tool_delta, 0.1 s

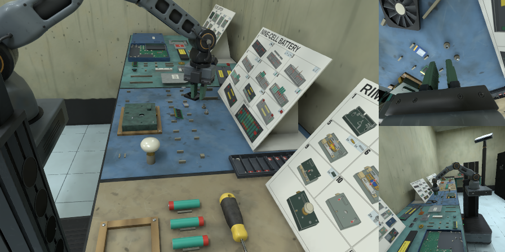R 46 359 824, 0 100 0, 93 0 -36, 20. Base. Camera 1225, 2 51 86, 100 -4 0

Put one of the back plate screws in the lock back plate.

R510514504500500477500 B500500500
